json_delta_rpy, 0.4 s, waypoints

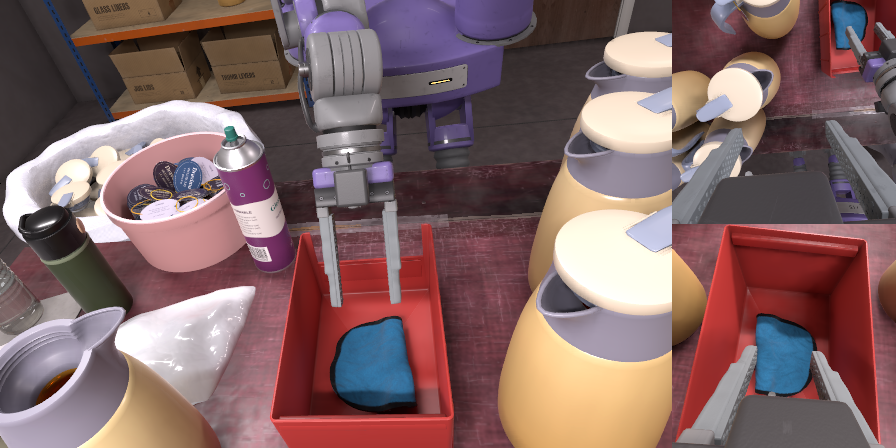R 612 -55 113, 57 2 -82, 3 -100 0, 52. L 509 131 384, 0 0 -100, 0 -100 0, 80. Camera 942 8 518, -73 -17 -66, -8 98 -16

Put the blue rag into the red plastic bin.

{"right": {"position": {"x": -56.7, "y": -1.0, "z": 64.7}, "rotation": {"roll": 0.0, "pitch": -0.1, "yaw": 0.0}}, "left": {"position": {"x": -0.2, "y": 0.0, "z": 0.1}}}
